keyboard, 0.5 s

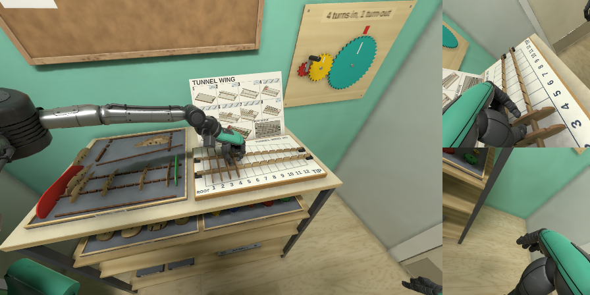R 479 569 21, 0 100 0, 26 0 96, 96, tips 15 -12 123, 21 106 124, 4 106 125, -13 107 122, -28 104 102. L 33 369 386, 6 100 2, -96 7 -28, 5, tips 15 -33 124, 15 -61 125, 6 -44 71, -10 -42 63, -22 -40 57. Base. Head 15 30. Camera 1280, -3 63 78, 100 4 0

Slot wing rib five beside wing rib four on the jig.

L> d1 r16 middle 0 0 2 ring 0 1 2 little 1 1 3
